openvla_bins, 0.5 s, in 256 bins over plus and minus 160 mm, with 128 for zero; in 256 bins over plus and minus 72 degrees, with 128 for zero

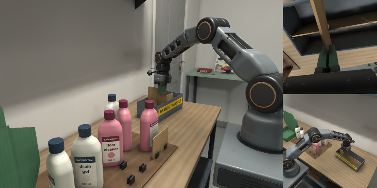R 115 -13 1123, -1 96 28, 60 -22 77, 2. Base. Camera 456, 0 -96 -28

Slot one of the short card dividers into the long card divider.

127 171 141 128 128 128 0 128 128 128
